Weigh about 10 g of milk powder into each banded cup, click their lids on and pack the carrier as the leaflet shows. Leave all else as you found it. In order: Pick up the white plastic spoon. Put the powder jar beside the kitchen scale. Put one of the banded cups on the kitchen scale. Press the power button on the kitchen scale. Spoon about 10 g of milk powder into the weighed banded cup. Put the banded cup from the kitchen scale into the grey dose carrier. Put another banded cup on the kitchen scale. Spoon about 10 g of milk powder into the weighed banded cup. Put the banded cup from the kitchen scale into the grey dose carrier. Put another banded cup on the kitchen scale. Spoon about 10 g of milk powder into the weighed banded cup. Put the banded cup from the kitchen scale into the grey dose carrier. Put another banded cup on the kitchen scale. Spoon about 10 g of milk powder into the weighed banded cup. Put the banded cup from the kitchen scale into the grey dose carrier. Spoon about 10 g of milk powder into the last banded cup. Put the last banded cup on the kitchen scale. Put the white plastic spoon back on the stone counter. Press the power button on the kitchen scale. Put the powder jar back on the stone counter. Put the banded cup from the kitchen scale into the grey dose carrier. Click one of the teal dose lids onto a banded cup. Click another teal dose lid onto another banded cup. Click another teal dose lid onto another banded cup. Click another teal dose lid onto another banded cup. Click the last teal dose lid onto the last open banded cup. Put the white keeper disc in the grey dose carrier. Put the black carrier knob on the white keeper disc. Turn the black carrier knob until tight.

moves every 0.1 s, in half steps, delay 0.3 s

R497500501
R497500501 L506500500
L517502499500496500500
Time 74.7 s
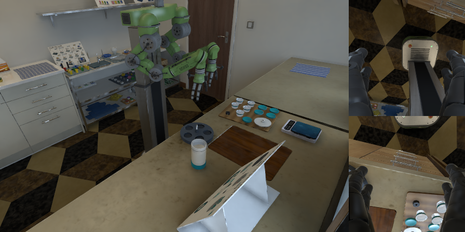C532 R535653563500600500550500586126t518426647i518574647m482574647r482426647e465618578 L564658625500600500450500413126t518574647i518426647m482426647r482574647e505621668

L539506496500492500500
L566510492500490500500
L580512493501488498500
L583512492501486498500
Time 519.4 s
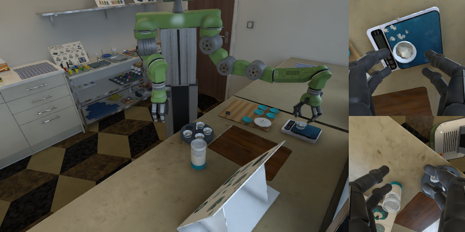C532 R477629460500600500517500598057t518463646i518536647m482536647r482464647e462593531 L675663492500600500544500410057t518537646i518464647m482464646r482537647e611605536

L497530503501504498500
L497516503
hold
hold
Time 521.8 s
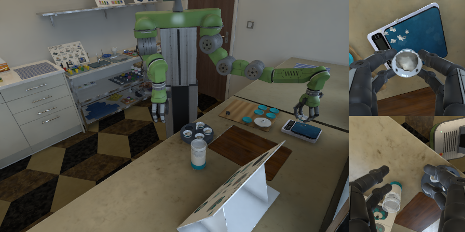C532 R477629460500600500517500598057t518463646i518536647m482536647r482464647e462594531 L674662493500600500537500407033t518525646i518476646m482476646r482524646e610604536

B493497511
B482492527
B470487544
B462484556
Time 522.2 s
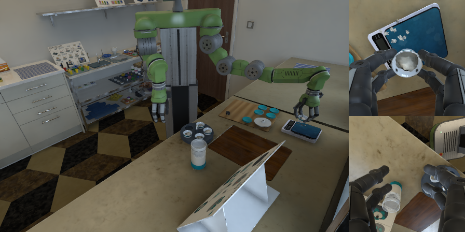C532 R478629460500600500516500599057t518463646i518536647m482536647r482464647e463594531 L675663495500600501538501408033t518525646i518476646m482476646r482524646e610604539

B459482560
B462483556
B469486546
B481492529
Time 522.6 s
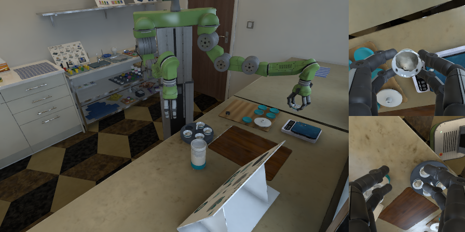C532 R493628474500600500501500600057t518463646i518536647m482536647r482464647e466594542 L682662539500600500552500415033t518525646i518476646m482476646r482524646e611605571

L501504485502500501500 B493497512
hold
hold
hold
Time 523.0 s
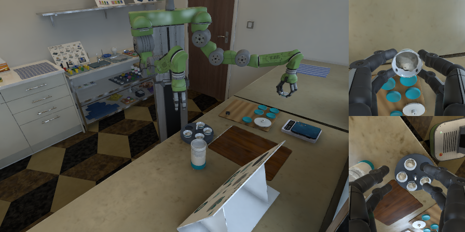C532 R499628484500600499491501600057t518463646i518536647m482536647r482464647e468594547 L681661567500600499560499420033t518525646i518476646m482476646r482524646e609604591

hold
hold
hold
hold
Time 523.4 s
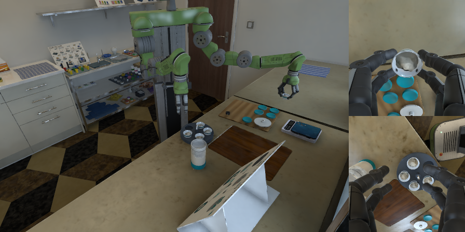C532 R501629481500600500491500600057t518463646i518536647m482536647r482464647e468594547 L683663564500600500560500420033t518525646i518476646m482476646r482524646e609604590

hold
hold
hold
hold
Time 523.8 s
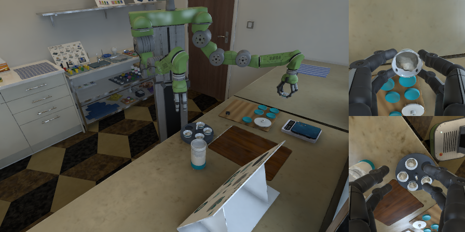C532 R500629482500600500491500600057t518463646i518536647m482536647r482464647e468594547 L682662565500600500560500420033t518525646i518476646m482476646r482524646e609604590

R479498499500504500500 L482494498
R461498491500508500500 L464494488
R435500478500516500500 L437496475500498500500
R413502469500522500500 L415496465
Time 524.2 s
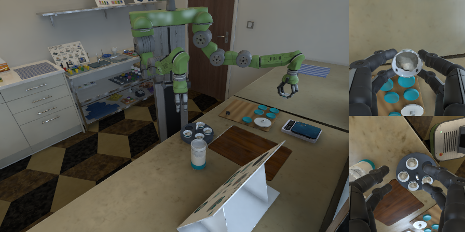C532 R499629482500600500492500600057t518463646i518536647m482536647r482464647e467594547 L682662565500600500560500420033t518525646i518476646m482476646r482524646e608605590

R404500466500524500500 L403498461500498500500
R408498467500522500500 L399496462
R428498476500518500500 L398498466501498503500
R454500487500512500500 L399500468501496503500
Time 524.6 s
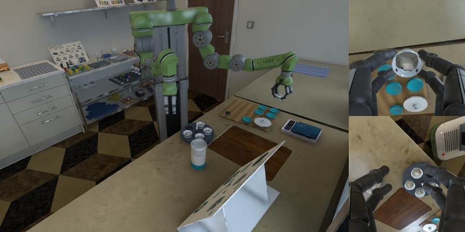C532 R483629476500600500507500600057t518463646i518536647m482536647r482464647e461594544 L665662558501600500561499421033t518525646i518476646m482476646r482524646e595613590

R478498495 L399500468
L396500470
L396500470501498504500
L394500469501496504500
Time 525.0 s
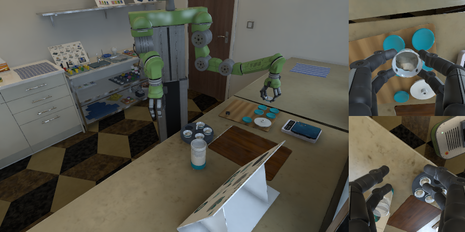C532 R472629472500600501516499599057t518463646i518536647m482536647r482464647e457594542 L641661549502600500563499422033t518525646i518476646m482476646r482524646e579619590

L394500469
L396500470499498502500
L396500470499498502500
L396500470501498503500
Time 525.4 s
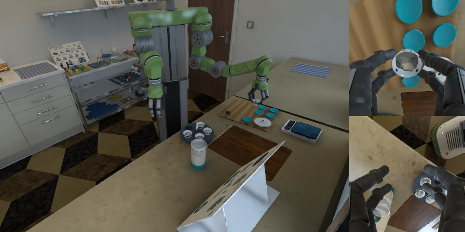C532 R472629472500600501516499599057t518463646i518536647m482536647r482464647e457594542 L621661544501600500564500423033t518525646i518476646m482476646r482524646e566622593

L396500470501496503500
L396502470
L398502470499498502500
L396500470499498502500
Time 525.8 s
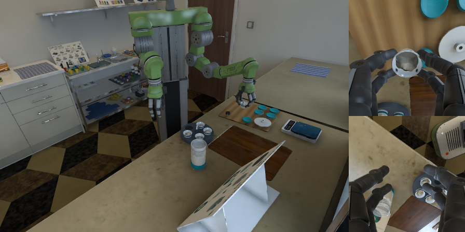C532 R472629472500600501516499599057t518463646i518536647m482536647r482464647e457594542 L599661537501600500566500425033t518525646i518476646m482476646r482524646e555624596

L396500472499498502500
L398500472499498502500
L396500470499496502500
L397500468e484498486
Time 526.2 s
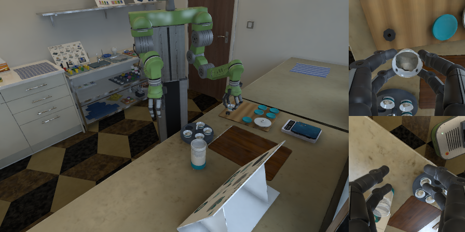C532 R472629472500600501516499599057t518463646i518536647m482536647r482464647e457594542 L577662530501600500567499426033t518525646i518476646m482476646r482524646e549626598

L396500470e483496482
L398500470499498502500e482496477
L398502470e482496473
L399502466499498504500e479494468
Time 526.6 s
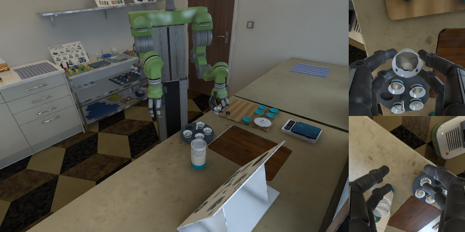C532 R472629472500600501516499599057t518463646i518536647m482536647r482464647e457594542 L554662524501600500568499427033t518525646i518476646m482476646r482524646e544626595

L401506463499496504500e477494461
L402510459e473492455
L407516456497498501500e470496452
L415518457497498501500
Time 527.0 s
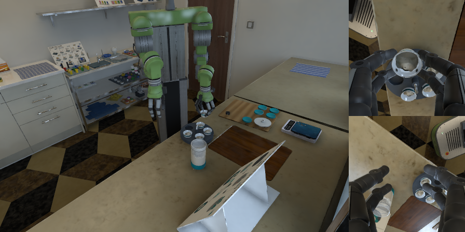C532 R472629472500600501516499599057t518463646i518536647m482536647r482464647e457594542 L532663516501600501570500428033t518525646i518476646m482476646r482524646e540624589

L437514466
L461508477
L482504490
hold
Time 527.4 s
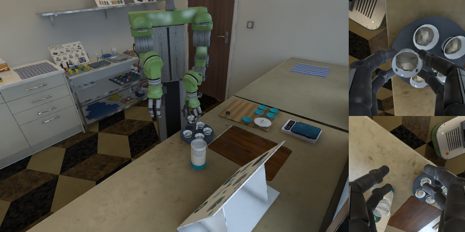C532 R472629471500600501516499599057t518463646i518536647m482536647r482464647e457594542 L515666507501600501571500429033t518525646i518476646m482476646r482524646e533624579

hold
hold
hold
hold
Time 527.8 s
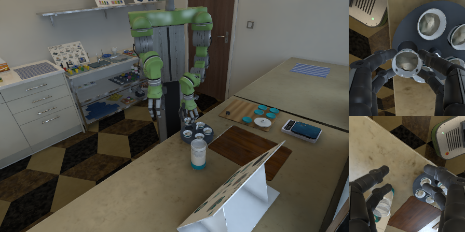C532 R472629472500600501516499599057t518463646i518536647m482536647r482464647e457594542 L512667506500600500571500429033t518525646i518476646m482476646r482524646e532624578

L502500501
hold
L503498503500498500500
L501498503
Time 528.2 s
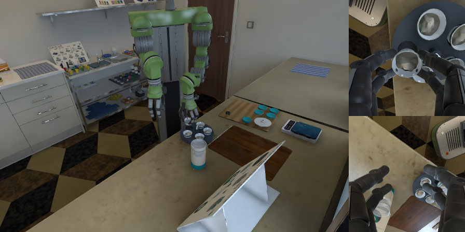C532 R472629472500600501516499599057t518463646i518536647m482536647r482464647e457594542 L512667506500600500571500429033t518525646i518476646m482476646r482524646e532625578

hold
hold
L501510503
L501522503
L503530505
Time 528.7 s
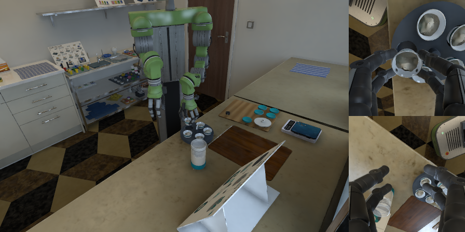C532 R472629472500600501516499599057t518463646i518536647m482536647r482464647e457594542 L513667506500600500571500430033t518525646i518476646m482476646r482524646e532625578

L503532505
L501528504
L501524503
L501522503
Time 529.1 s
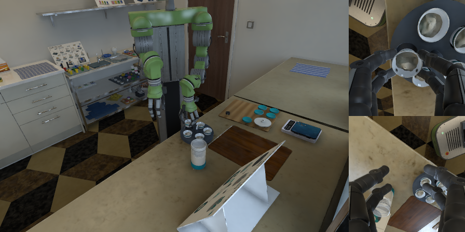C532 R472629472500600501516499599057t518463646i518536647m482536647r482464647e457594542 L513672506500600500571500430033t518525646i518476646m482476646r482524646e533628579

L501518503t500496499i500505499m500505499r500494499
L499508502t500499500i500502500m500502500r500498500
Lt500501500i500499500m500499500r500501500
Lt500501500m500499500r500502500
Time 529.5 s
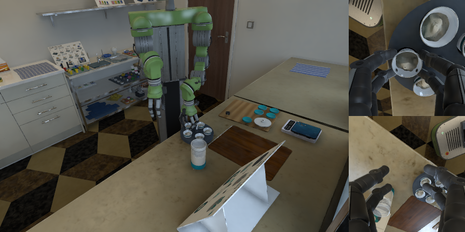C532 R472629472500600501516499599057t518463646i518536647m482536647r482464647e457594542 L513678506500600500571500430033t518525646i518476646m482476646r482524646e533631579

Lt500502500i500498500m500498500r500502500
Lt500502500i500497500m500497500r500503500
Lt500506500i500492500m500493500r500507500
Lt500507501i500489501m500490501r500510501
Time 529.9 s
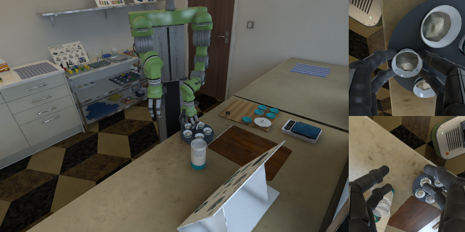C532 R472629472500600501516499599057t518463646i518536647m482536647r482464647e457594542 L513678506500600500571500430035t518527646i518475646m482475646r482526646e533631579

Lt500508501i500488501m500489501r500511501
Li500490501m500491501r500509501
Lt500503500i500492501m500493501r500507501
Lt500500499m500495501
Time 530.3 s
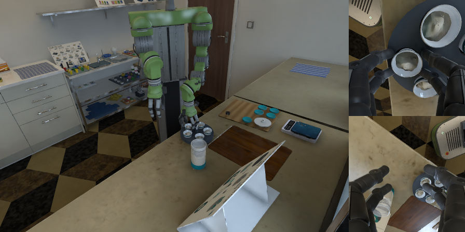C532 R472629472500600501516499599057t518463646i518536647m482536647r482464647e457594542 L513678506500600500571500430050t518534647i518467646m482467646r482533646e533631579

Lt500499500i500500501m500500501r500502501
Lt500496499i500506499m500506499r500496500
Lt500493499i500512498m500512498r500490499
L503502503t500493499i500512498m500512498r500488499
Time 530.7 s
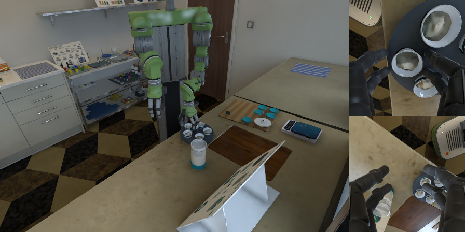C532 R472629472500600501516499599057t518463646i518536647m482536647r482464647e457594542 L513678506500600500571500430059t518536646i518460647m482461647r482536646e533631579

L503490503t500502501i500501500m500501500r500500501
L505470504
L508440509500496500500
L517424518500488500500t500502500m500498500
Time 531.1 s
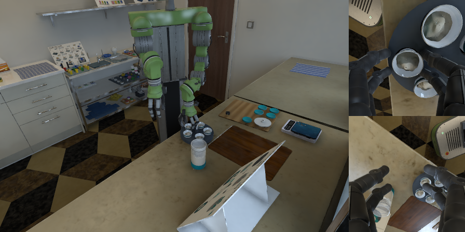C532 R472629472500600501516499599057t518463646i518536647m482536647r482464647e457594542 L513678506500600500571500430046t518530646i518468646m482468646r482528646e533630579

L547442528500474500500t500503500i500497500m500497500r500503500
L577472534500458500500
L596494528503452499500
L606502518503452499500
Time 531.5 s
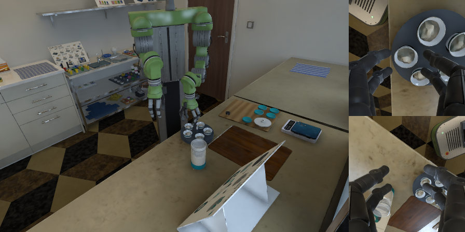C532 R472629471500600501516499599057t518463646i518536647m482536647r482464647e457594542 L518665509500600499578500437054t518535647i518465646m482465646r482535647e535625582

L609506515502452501500
L607508515503452499500
L606506516501452498500
L606506516501452498500
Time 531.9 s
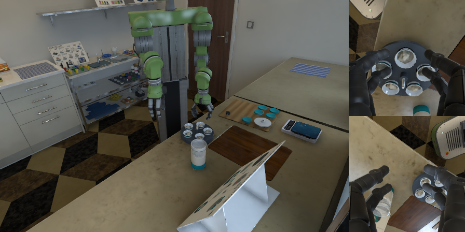C532 R472629472500600501516499599057t518463646i518536647m482536647r482464647e457594542 L539664513499600500595501469057t518537647i518463646m482464646r482536647e542627587

L604506516501452498500
L605506514501452498500
L605506514501454498500
L604506516501454498500
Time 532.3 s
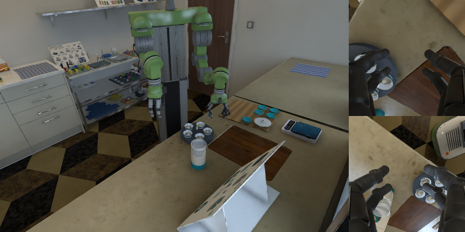C532 R472629472500600501516499599057t518463646i518536647m482536647r482464647e457594542 L563666516499600500600501505057t518537647i518463646m482464646r482536647e548628588

L604506518501452498500
L603504520499452497500
L598504522499454497500
L592506522501458498500
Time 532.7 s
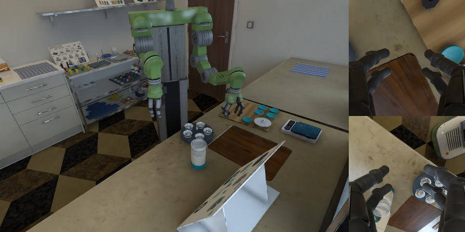C532 R472629472500600501516499599057t518463646i518536647m482536647r482464647e457594542 L586668519499600501592501539057t518537647i518463646m482464646r482536647e555630585

L570504517501468498500
L544502513501480498500
L519500506499490497500
L503498503
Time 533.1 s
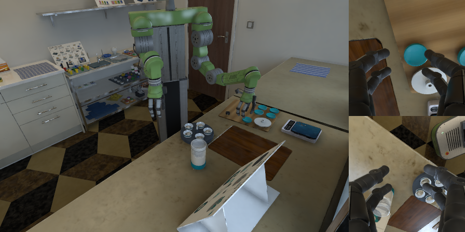C532 R472629472500600501516499599057t518463646i518536647m482536647r482464647e457594542 L605669523499600501576500565057t518537647i518463646m482464646r482536647e564630583

Le494464504
hold
Le497464503
Le497464503
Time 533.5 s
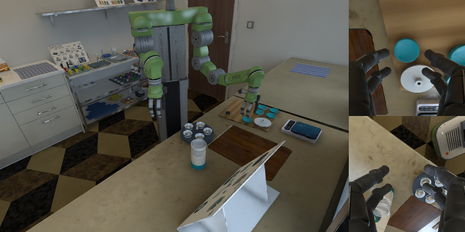C532 R472629472500600501516499599057t518463646i518536647m482536647r482464647e457594542 L608669523500600500573500569057t518537647i518463646m482464646r482536647e565631583

hold
L497498501
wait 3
L499510504
L496526505e497510503
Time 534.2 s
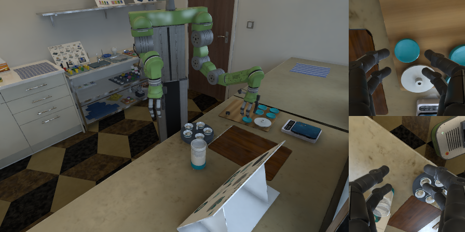C532 R472629472500600501516499599057t518463646i518536647m482536647r482464647e457594542 L608669523500600500573500569057t518537647i518463646m482464646r482536647e565631583

L496540505500498500500e494514506
L496544505
L496540505
L499528504
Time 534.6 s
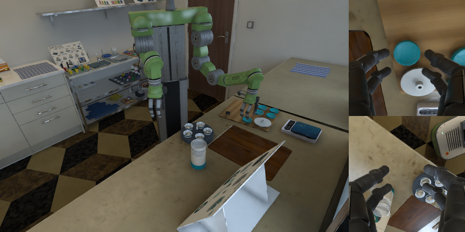C532 R472629472500600501516499599057t518463646i518536647m482536647r482464647e457594542 L607675524500600500572500569057t518537647i518463646m482464646r482536647e564633584

L499516502
hold
hold
Lt500497500i500503500m500503500r500497500
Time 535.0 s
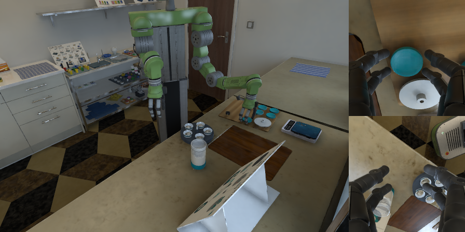C532 R472629472500600501516499599057t518463646i518536647m482536647r482464647e457594542 L607681524500600500572500569057t518537647i518463646m482464646r482536647e563636585

Lt500491500i500508500m500508500r500491500
Lt500488500i500512500m500512500r500488500
Lt500492500i500508500m500508500r500492500
Lt500497499i500504499m500506499r500495498
Lt500493497i500511497m500513496r500488496
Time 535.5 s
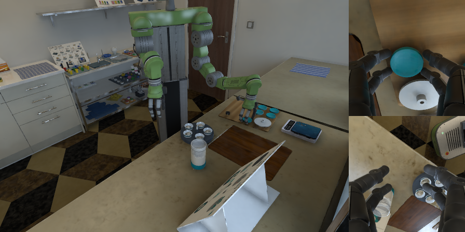C532 R472629472500600501516499599057t518463646i518536647m482536647r482464647e457594542 L607682524500600500572500569045t518530647i518469647m482468647r482531647e563636585

L499498502t500489496i500516495m500518494r500483494
L499490502m500517495r500484496
L499480502
L499468502m500516496
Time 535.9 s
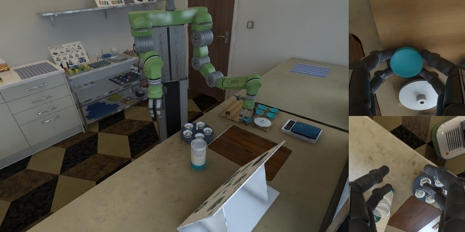C532 R472629472500600501516499599057t518463646i518536647m482536647r482464647e457594542 L607681524500600500572500569043t519529646i518470646m482470646r482530646e563636585

L497460501i500514497r500484496
L497466501
L499476502
L499488502
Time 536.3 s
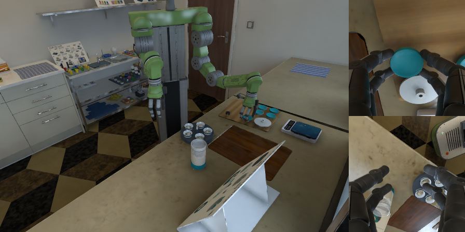C532 R472629472500600501516499599057t518463646i518536647m482536647r482464647e457594542 L607675524500600500572500569042t519529646i518471646m482470646r482530646e563634585

hold
hold
hold
L484494499500498500500
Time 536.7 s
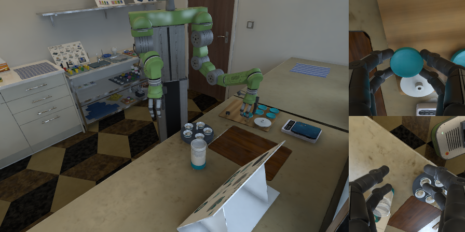C532 R472629472500600501516499599057t518463646i518536647m482536647r482464647e457594542 L607673524500600500572500569042t519529646i518471646m482470646r482529646e564632584

L466492495500496500500
L439488488500492500500
L413484482500488500500
L400480477500486500500
L398480477500486500500
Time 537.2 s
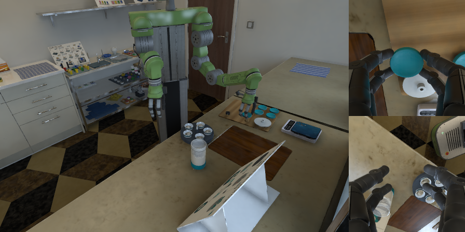C532 R472629472500600501516499599057t518463646i518536647m482536647r482464647e457594542 L602672523500600500570500571042t519529646i518471646m482470646r482529646e560632585

L398482477499486502500
L398482477501486503500
L398482477501486503500
L398480477499486502500
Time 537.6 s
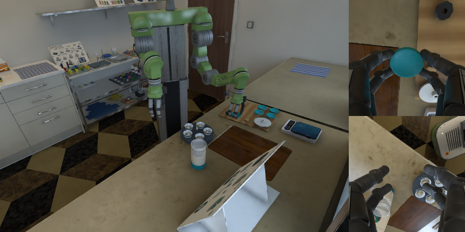C532 R472629472500600501516499599057t518463646i518536647m482536647r482464647e457594542 L581668518501600500563499578042t519529646i518471646m482470646r482529646e553632585

L398480479499486502500
L398480479499486502500
L402482478499486502500
L410482479499488502500
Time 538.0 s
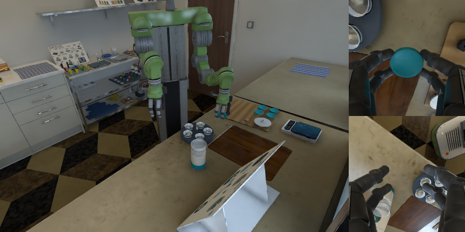C532 R472629472500600501516499599057t518463646i518536647m482536647r482464647e457594542 L559664513501600500554499584042t519529646i518471646m482470646r482529646e546629583

L431486485499492502500
L454490491499494502500
L480494497
hold
